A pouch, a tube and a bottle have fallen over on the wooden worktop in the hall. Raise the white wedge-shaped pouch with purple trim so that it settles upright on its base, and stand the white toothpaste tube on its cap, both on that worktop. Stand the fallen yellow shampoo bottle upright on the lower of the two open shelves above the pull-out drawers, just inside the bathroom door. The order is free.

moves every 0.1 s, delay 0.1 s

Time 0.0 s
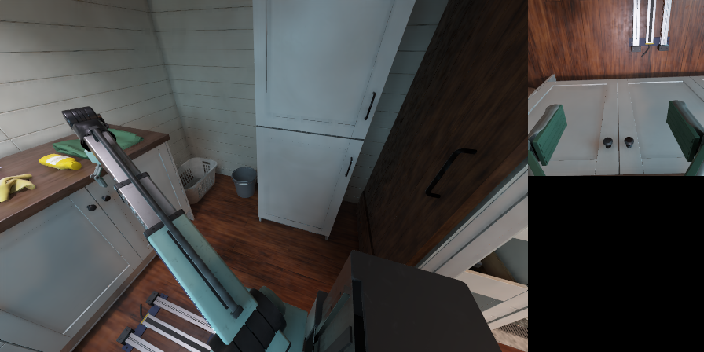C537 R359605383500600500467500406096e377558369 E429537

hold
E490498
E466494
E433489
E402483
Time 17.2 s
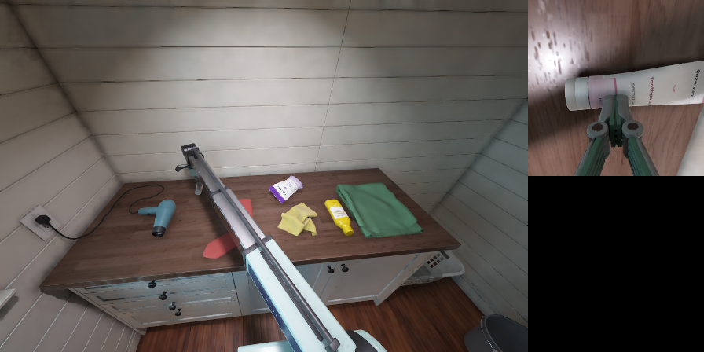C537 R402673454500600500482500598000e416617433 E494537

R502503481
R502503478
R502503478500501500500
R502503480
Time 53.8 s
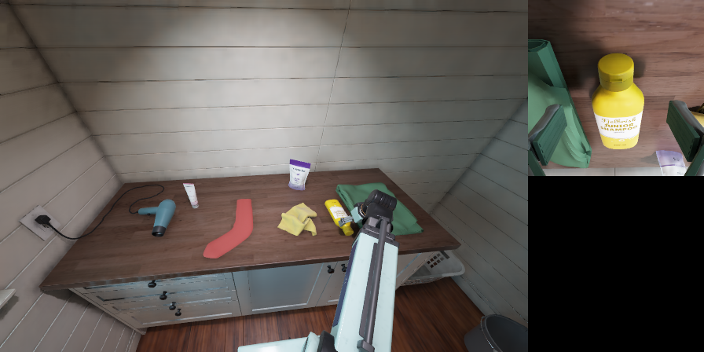C537 R600665377496594534401500488096e590615336 E494537

R498501512
R497503524
R496506533
R495510540
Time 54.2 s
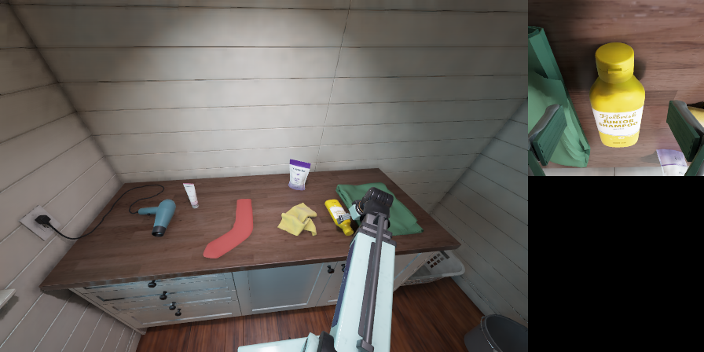C537 R599666384496594534401500488096e589616343 E494537

R494515540
R495521534
R496524526500499500500
R498524517
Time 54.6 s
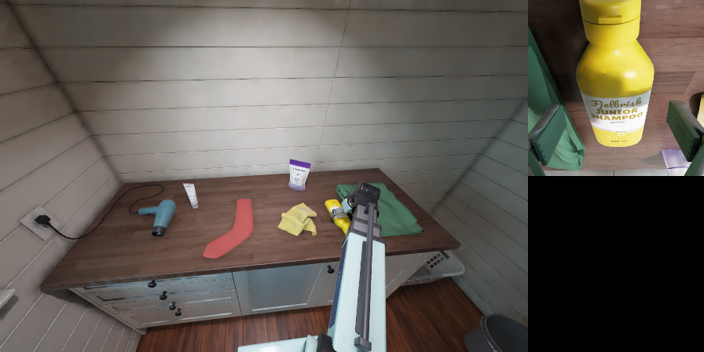C537 R597673396496594534401500487096e589621355 E494537

R499521511
R499515506
R499509503
hold
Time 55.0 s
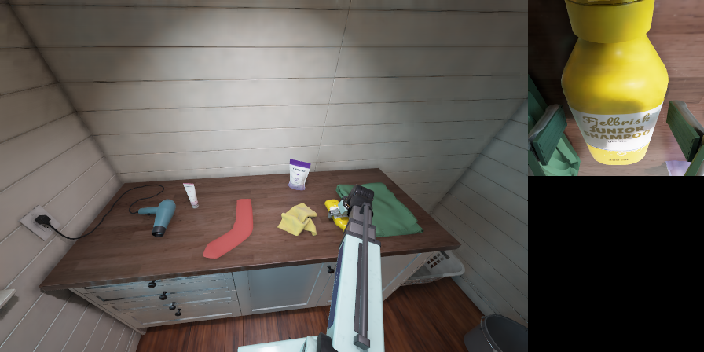C537 R597679399496594534401500487096e589626357 E494537

hold
hold
R500500500500500500460
R500500500500500500460
R500500500500500500460
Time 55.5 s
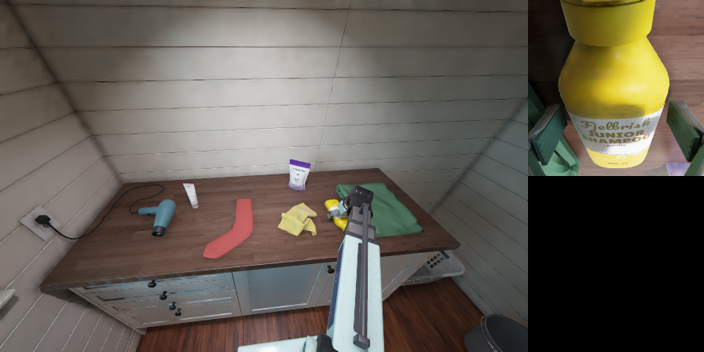C537 R597679399496594534401500487092e589626357 E494537

R500500500500500500460
R500500500500500500460
R500500500500500500490
R500500500500500500490
R500500500500500500490
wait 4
R500496499
R500491498
R500481496500501501500
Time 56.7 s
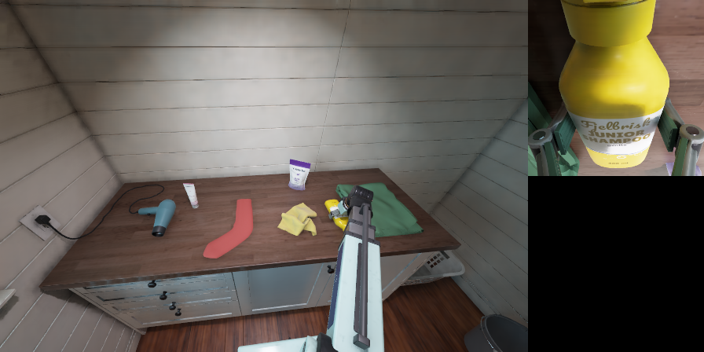C537 R597679399496594534401500487074e589625357 E494537

R500473494500503502500
R500467495501505504500
R499465496502508506500
R497468499503512508500
